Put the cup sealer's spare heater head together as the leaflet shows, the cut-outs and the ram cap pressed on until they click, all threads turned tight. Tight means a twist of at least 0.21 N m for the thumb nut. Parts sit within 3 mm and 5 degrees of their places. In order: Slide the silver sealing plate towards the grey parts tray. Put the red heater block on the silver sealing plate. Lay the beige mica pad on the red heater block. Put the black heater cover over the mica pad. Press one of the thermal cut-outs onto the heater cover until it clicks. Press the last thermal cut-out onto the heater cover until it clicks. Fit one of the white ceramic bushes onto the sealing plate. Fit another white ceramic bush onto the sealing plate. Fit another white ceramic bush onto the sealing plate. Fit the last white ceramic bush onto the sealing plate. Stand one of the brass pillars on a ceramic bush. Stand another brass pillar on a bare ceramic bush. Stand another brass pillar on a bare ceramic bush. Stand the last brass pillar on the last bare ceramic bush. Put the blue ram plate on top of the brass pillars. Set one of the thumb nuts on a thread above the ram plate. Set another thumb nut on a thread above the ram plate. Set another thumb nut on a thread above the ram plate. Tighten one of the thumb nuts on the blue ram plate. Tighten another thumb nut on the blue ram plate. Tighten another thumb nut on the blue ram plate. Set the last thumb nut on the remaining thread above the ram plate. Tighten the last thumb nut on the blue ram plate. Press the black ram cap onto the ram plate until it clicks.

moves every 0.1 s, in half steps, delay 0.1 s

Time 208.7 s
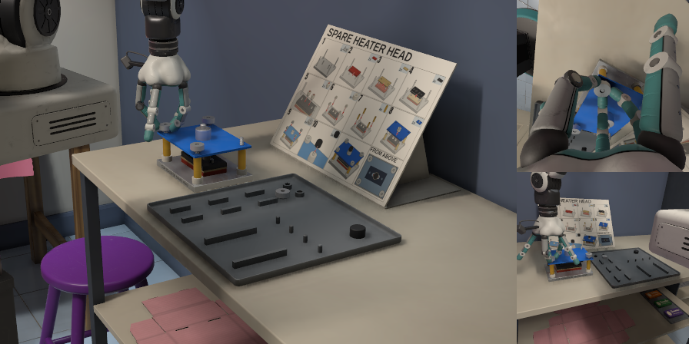C520 R452633679500600500600500508022t500481646i599468641m511515647r488515647l400468640e432493614

hold
Rt500507497i500501500m496495497r505495497
Rt500502499i501500500m499498499r502498499
Rt500499500m500501500r500501500
Ri501499499m500501500
Rt500499500m500501500r499501500
Ri499500500m501501500r499501500
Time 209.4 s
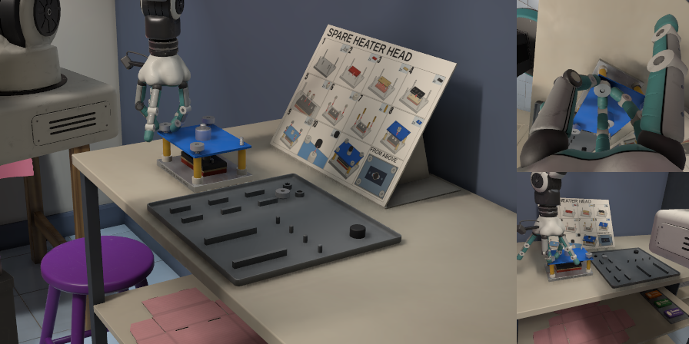C520 R452633679500600500600500508025t500479647i599468640m512516647r488516647l400468640e432493614

Rt500497500m502503500r498503500
Rt500496500i501500500m503504500r498503500
Ri504499498r498503500l498499498
Ri508497494l493498495
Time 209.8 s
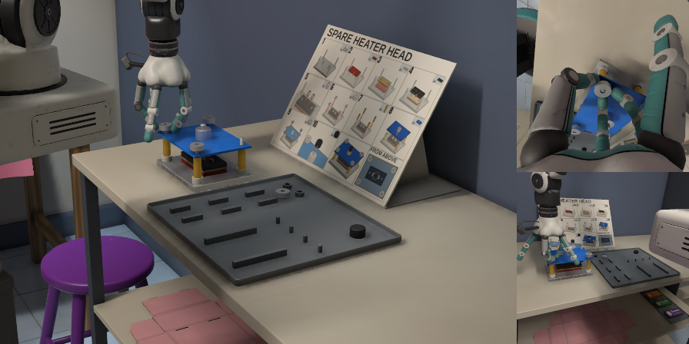C520 R452633679500600500600500508032t500476647i600467640m514519647r486519647l400468640e432493614

R500496498i509497493
R500480498i505499496l491497493
R500464498502496500500i504499497l493498494
R500450496502490500500i504499496
